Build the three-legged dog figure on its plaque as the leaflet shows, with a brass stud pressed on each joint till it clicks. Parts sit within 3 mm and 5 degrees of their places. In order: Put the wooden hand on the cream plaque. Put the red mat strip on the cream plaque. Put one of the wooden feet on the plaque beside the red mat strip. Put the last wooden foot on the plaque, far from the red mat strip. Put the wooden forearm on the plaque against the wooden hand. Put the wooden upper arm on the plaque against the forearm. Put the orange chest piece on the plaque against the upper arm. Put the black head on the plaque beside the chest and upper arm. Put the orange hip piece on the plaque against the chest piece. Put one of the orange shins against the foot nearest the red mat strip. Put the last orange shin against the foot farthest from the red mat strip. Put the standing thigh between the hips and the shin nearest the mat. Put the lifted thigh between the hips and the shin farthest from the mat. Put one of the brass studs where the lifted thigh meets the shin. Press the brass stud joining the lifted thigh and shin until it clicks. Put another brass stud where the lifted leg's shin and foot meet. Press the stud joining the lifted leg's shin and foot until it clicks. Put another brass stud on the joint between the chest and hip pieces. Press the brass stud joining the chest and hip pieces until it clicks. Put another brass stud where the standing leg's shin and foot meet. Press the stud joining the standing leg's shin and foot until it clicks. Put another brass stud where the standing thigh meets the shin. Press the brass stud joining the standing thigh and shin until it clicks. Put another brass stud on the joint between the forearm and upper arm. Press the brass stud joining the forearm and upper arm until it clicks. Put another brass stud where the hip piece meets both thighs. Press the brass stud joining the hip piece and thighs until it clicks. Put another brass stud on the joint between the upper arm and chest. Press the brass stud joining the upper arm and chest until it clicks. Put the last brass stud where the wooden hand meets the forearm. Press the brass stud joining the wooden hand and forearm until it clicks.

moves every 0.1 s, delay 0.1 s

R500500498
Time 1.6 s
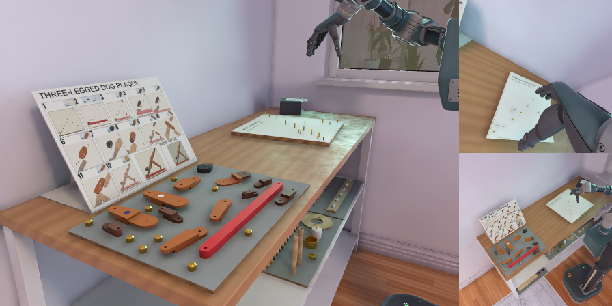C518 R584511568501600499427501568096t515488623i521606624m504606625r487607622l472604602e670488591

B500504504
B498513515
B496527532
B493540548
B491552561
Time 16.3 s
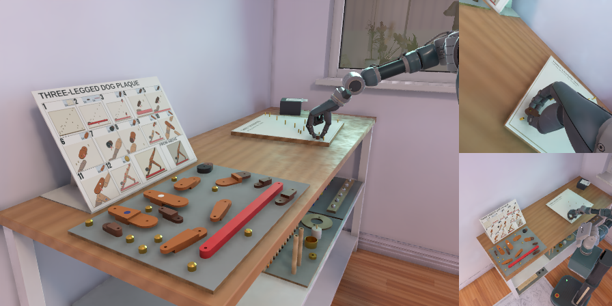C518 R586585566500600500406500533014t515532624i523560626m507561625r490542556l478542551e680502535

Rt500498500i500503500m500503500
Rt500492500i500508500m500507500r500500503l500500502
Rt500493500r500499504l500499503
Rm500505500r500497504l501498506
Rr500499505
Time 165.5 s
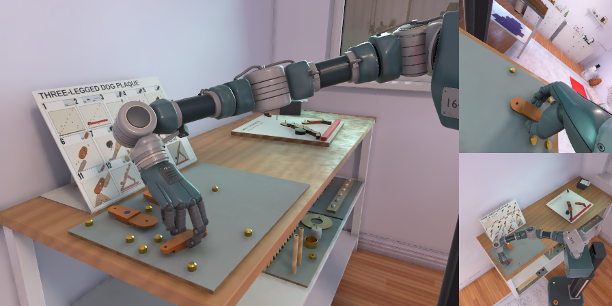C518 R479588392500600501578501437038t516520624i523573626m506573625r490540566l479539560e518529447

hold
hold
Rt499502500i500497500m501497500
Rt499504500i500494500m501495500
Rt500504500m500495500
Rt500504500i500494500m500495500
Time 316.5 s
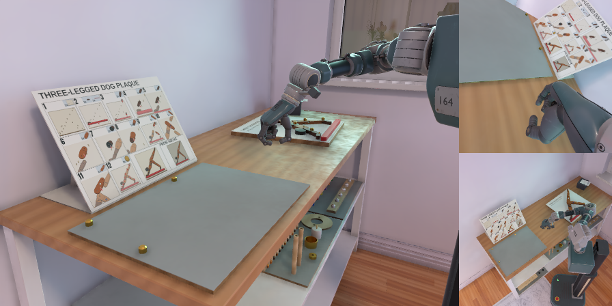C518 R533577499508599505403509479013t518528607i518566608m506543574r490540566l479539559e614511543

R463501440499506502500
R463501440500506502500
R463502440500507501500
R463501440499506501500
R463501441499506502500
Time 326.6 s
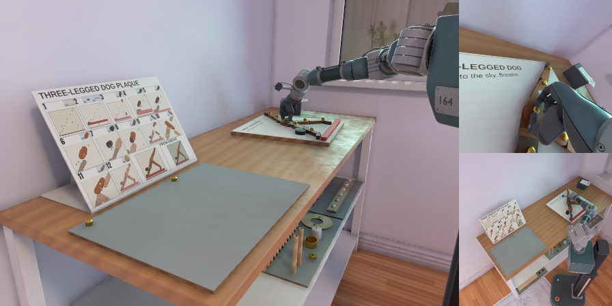C518 R564586626500600500471500596004t518533606i519559607m506544564r490542557l478541552e627516541

hold
Rt500502499i500498499
Rt500500501i500499500
Rt500499500i500501500
Rt500498500i500502500
Rt500497500i500503500
Rt500497500i500503500
Rt500497500i500505500
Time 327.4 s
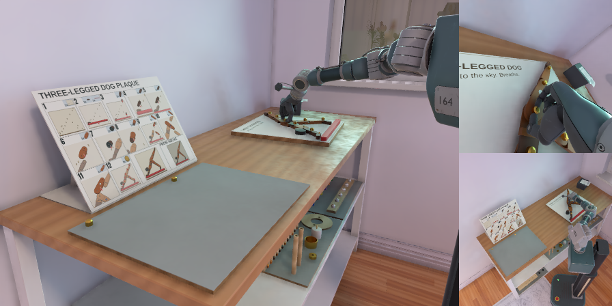C518 R564586626500600500471500596009t518530607i518562607m506544564r490542557l478541552e627516541

hold
Ri500502500
hold
R500499496i500499500
R500497496
R500494495i499500500m500500501r500500501l500500501
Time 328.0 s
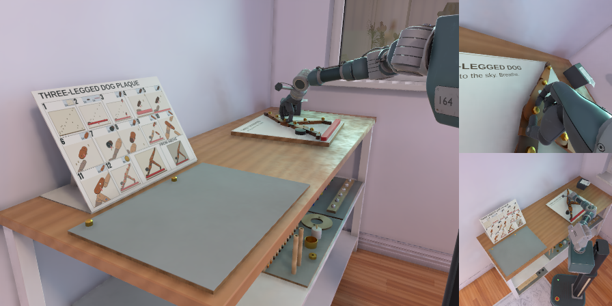C518 R564586627500600500471500596012t518528606i518565607m506544564r490542557l478541552e627516541

R500491494i499501500m500499505r500499504
R501489489496500499500t499500500m500499507l501497503
R503488481491500497500m500500506l500499503
R505491476488499496500m500500505r500500502
R505497476488499496500l500500502
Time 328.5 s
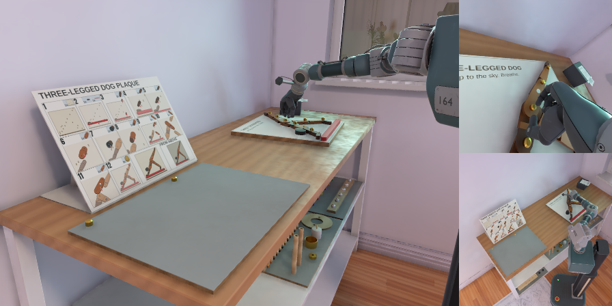C518 R566581621503600490471510595012t517528606i517566607m506544572r490541561l478540555e629514541

R503502482491500497500r500500502
R501504489r500500502l500500502
R500505495499500499500l500500502
R500507496r499500502
R500508497l501500501
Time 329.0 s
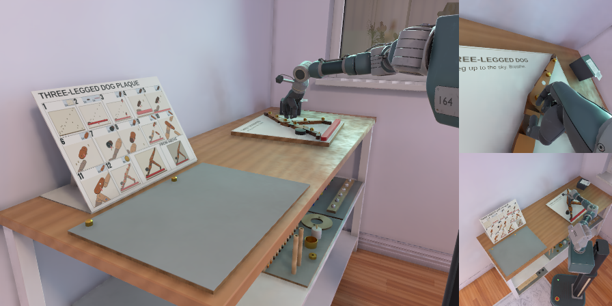C518 R567582617506598483471518594012t517528606i517566607m506543574r490541564l478540558e629514541

R499508496l501500501
R500511496i500501501r500499501
R500513496l500499501
R500513496
Ri499502503
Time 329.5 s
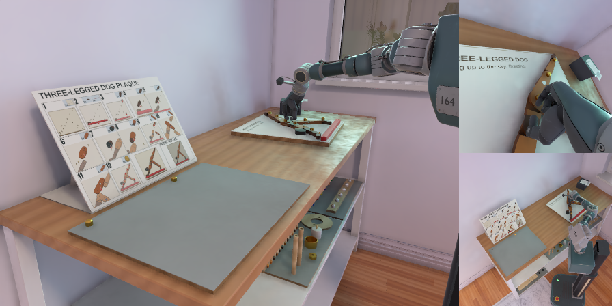C518 R567583617504599485471515595011t517528606i518564606m506543574r490540566l478539560e629514541

Ri499503504
R500512495i499504504
Ri499505504
Ri499505504
Ri499506505
R500505495
R500494495
R495481489497496499500i499506504
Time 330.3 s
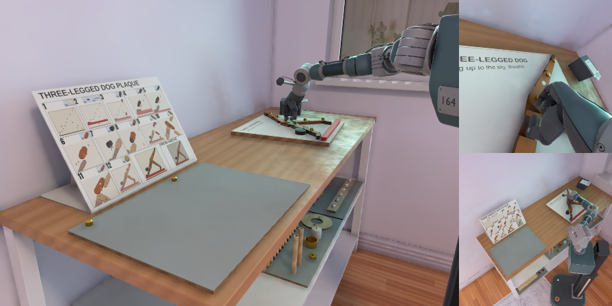C518 R567583617504599485471515595011t517528606i517564608m507543574r490540566l478539560e629514541

R488467478500491501500
R480464464503486502500i500498498
R472474452505484503500i500497497e514501496
R464488445505483503500i501497497e509506497
R461496443504482503500e504509498
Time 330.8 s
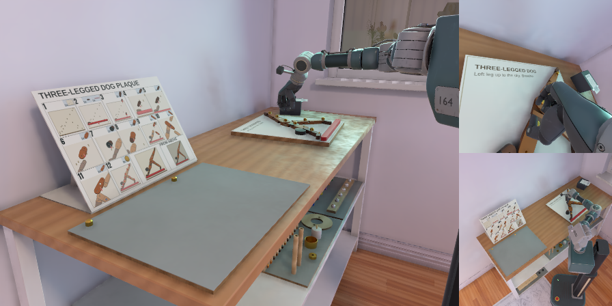C518 R558570603504599491453510588013t517528606i517567609m506543574r490540566l478539560e637511539

R461499444504482503500
R464500446504483502500
R469501452504486502500
R475501462503489501500
R483501475502493501500
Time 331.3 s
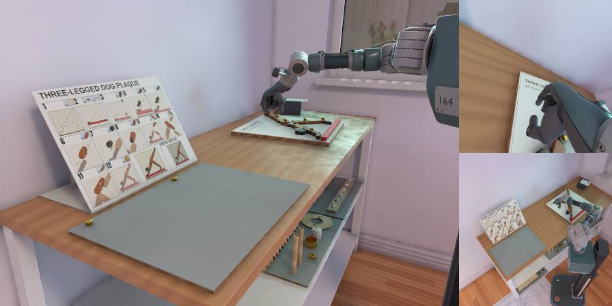C518 R540569578501600499430502571012t517528607i518566608m506543574r490540566l478539560e636511540

R492501487
hold
hold
hold
hold
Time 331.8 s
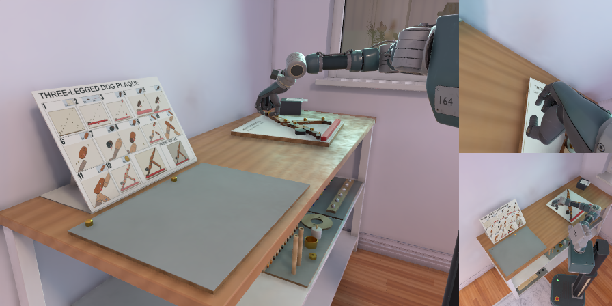C518 R537569574501600500427500568012t517528607i518566608m506543574r490540566l478539560e635511540

hold
R498502497
hold
R498502497
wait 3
B506505500
